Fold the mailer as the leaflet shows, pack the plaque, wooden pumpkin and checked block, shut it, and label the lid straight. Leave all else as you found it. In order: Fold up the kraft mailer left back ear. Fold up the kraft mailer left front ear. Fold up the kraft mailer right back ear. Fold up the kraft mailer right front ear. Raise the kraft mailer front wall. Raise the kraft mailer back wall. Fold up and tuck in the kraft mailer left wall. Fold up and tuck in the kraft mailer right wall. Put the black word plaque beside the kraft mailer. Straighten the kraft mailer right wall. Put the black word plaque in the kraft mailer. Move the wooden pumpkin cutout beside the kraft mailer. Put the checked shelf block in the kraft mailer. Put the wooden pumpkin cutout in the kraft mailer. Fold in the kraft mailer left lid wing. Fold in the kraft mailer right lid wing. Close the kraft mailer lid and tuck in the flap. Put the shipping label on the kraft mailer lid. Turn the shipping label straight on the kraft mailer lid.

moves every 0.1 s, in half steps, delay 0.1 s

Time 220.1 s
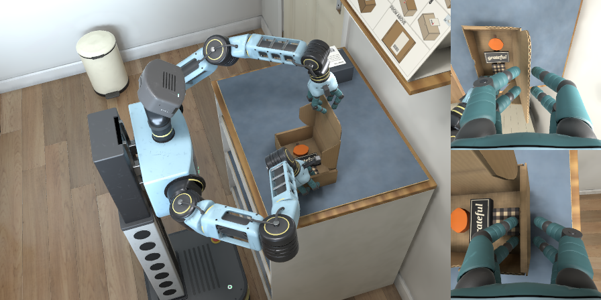C552 R541839481546586523525512404023t518480631i519520631m481520631r481480631e510772395 L556785518521598506594478525016t518516632i519484631m481484631r481516631e476747546

hold
hold
Rt500505500i500496500m500495500r500504500 Lt500494500i500506500m500505500r500495500
R496498502r500505500 Lm500506500
Rt500505500i500496500m500495500 Lt500493500i500506500r500495500
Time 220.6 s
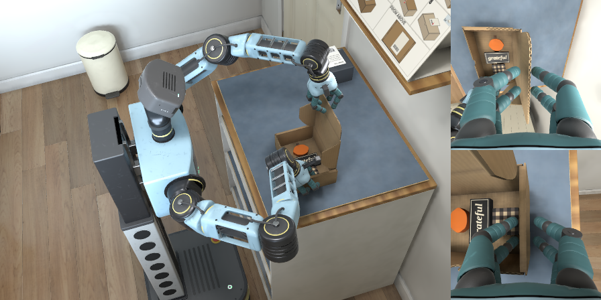C552 R541839481546586523525512404022t518481631i519520631m481519631r481481631e510772395 L556785518521597506594478525014t518515632i519485631m481484631r481515631e476747546

Rt500506500i500496500m500495500r500505500 Lt500493500i500506500m500506500r500495500
Rt500505500i500496500m500495500r500505500 Lt500494500i500506500m500506500r500495500
Rt500506500i500496500m500495500r500505500 Lt500498500i500506500m500506500r500495500
R499504503t500500499i500496500m500500499r500505500 Lt500499499i500501499m500501499r500495500
